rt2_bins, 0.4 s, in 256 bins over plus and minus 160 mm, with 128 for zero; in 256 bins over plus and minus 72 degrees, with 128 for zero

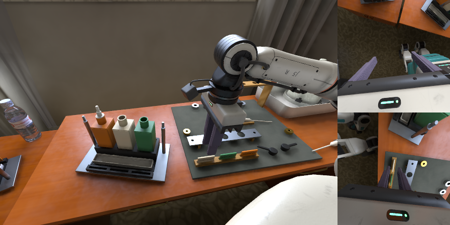R 309 -305 94, 1 0 -100, 91 -42 0, 27. L 280 301 366, 0 0 -100, 0 -100 0, 128. Base. Head -34 37. Camera 142 -49 432, 66 -44 -61, -56 -83 0

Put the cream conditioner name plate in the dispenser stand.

0 127 127 117 128 128 128 201 128 128 128 128 128 128 0 128 128 128 128 128
